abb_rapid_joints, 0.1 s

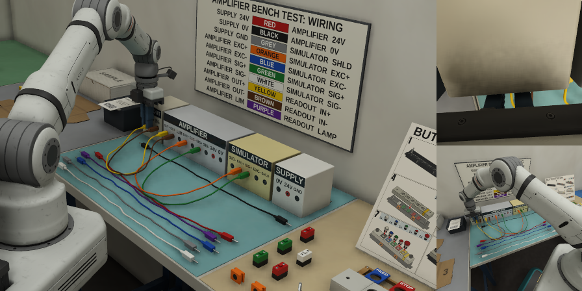R joints -8 58 63 0 59 36, 748 98 58, 0 0 -100, -47 -88 0, 11. Torso joints 539. Base. Camera -719 -658 700, 86 31 -40, 35 -94 4
MoveAbsJ [-8.2,57.8,63.3,-0.1,58.9,36.0], vmax, fine, tool0;
g_MoveTo 10.8;
Set_torso [539.0];
Set_base [0.0,0.0,0.0];

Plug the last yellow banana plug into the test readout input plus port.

MoveAbsJ [-8.2,57.7,63.7,-0.1,58.7,36.1], vmax, fine, tool0;
g_MoveTo 25.8;
Set_base [-0.1,0.0,0.0];
